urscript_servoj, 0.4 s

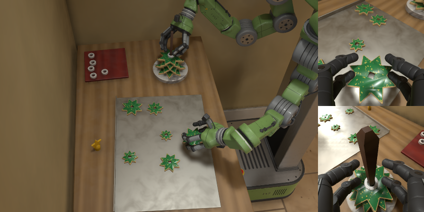R joints 6 -24 73 88 81 -123 98, 525 -88 989, 51 57 -65, 74 -67 0, 38, tips 18 -27 147, 18 27 146, -18 27 146, -18 -27 146. L joints 40 -21 73 69 108 -140 79, 495 294 924, 50 -58 -64, -75 -66 0, 46, tips 18 32 146, 18 -30 146, -18 -38 146, -18 40 147. Torso joints 605. Base. Camera 720 1025 2013, -8 -62 -78, -99 12 1
servoj([0.1053, -0.4243, 1.2748, 1.5353, 1.4214, -2.1500, 1.7182]) # right
rq_move(178) # right
set_thumb([0.018, -0.027, 0.147]) # right
set_index([0.018, 0.027, 0.146]) # right
set_middle([-0.018, 0.027, 0.146]) # right
set_ring([-0.018, -0.027, 0.146]) # right
servoj([0.6980, -0.3620, 1.2749, 1.2004, 1.8765, -2.4353, 1.3806]) # left
rq_move(163) # left
set_thumb([0.018, 0.032, 0.146]) # left
set_index([0.018, -0.030, 0.146]) # left
set_middle([-0.018, -0.038, 0.146]) # left
set_ring([-0.018, 0.040, 0.147]) # left
set_torso([0.605])
set_base([0.000, 0.000, 0.0000])

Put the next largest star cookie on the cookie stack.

servoj([0.1684, -0.4767, 1.4301, 1.4994, 1.5508, -2.2772, 1.8096]) # right
set_thumb([0.018, -0.026, 0.146]) # right
set_index([0.018, 0.027, 0.147]) # right
set_middle([-0.018, 0.028, 0.146]) # right
servoj([0.5622, -0.3344, 1.3850, 1.1884, 1.9466, -2.5086, 1.5673]) # left
rq_move(164) # left
set_thumb([0.018, 0.031, 0.146]) # left
set_index([0.018, -0.029, 0.146]) # left
set_middle([-0.018, -0.031, 0.146]) # left
set_ring([-0.018, 0.034, 0.146]) # left
set_torso([0.604])
